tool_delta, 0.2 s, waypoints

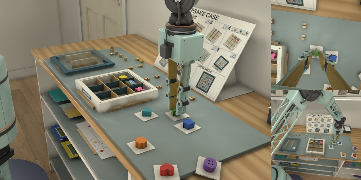R 131 493 940, 0 100 0, 48 0 -88, 31. Base. Camera 546, 0 43 91, 100 0 0

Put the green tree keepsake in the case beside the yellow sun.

R500500498500500500491 B500500500
